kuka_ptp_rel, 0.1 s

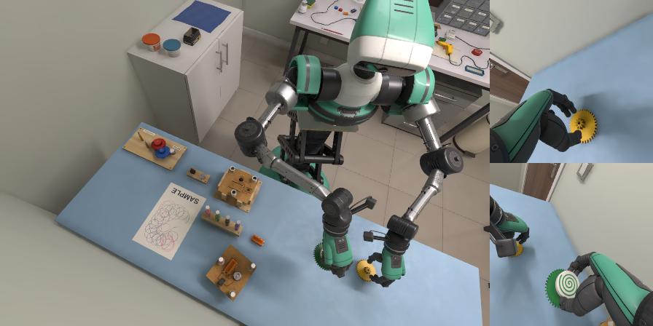R joints 89 40 -65 88 -116 75 -152, 632 -146 1016, 0 0 -100, 96 28 0, 48, tips 15 16 124, 24 80 125, 7 79 125, -10 43 56, -22 42 51. L joints 80 22 -75 74 41 -71 57, 660 66 867, 0 0 -100, -100 -6 0, 34, tips 15 -22 124, 24 -70 125, 6 -71 125, -10 -40 66, -22 -39 59. Torso joints 227. Base. Camera 717 -451 1721, -48 6 -87, 0 100 7

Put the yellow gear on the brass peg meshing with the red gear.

R: GRIP(33.9)
L: PTP_REL {A1 -0.41, A2 -0.09, A3 -0.12, A4 -0.28, A5 -0.34, A6 0.47, A7 0.11}
L: GRIP(33.9)
